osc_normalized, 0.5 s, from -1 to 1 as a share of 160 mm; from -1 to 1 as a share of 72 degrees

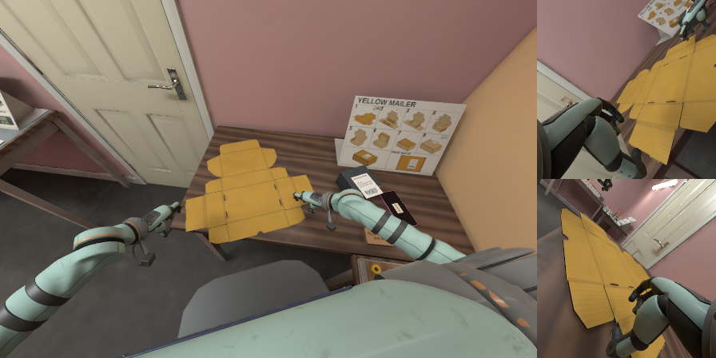R 366 -229 825, 18 16 -97, 76 61 24, 31, tips 13 9 92, 13 67 91, 6 36 62. L 367 204 919, 18 -12 -98, -83 52 -21, 31, tips 13 -9 92, 13 -68 91, 5 -36 62. Base. Head -14 52. Camera 86 -18 1453, 56 -15 -81, -24 -97 1

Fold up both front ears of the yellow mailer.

[-0.002, -0.006, -0.094, 0.000, 0.000, 0.000, 0.28, 0.000, 0.007, -0.016, 0.000, 0.023, 0.000, -0.006, 0.000, 0.004, -0.012, -0.391, -0.639, -0.005, -0.017, -0.055, 0.28, 0.001, -0.007, -0.016, 0.000, -0.016, 0.003, -0.002, -0.007, -0.002, 0.000, 0.000, 0.000, 0.000, 0.000]
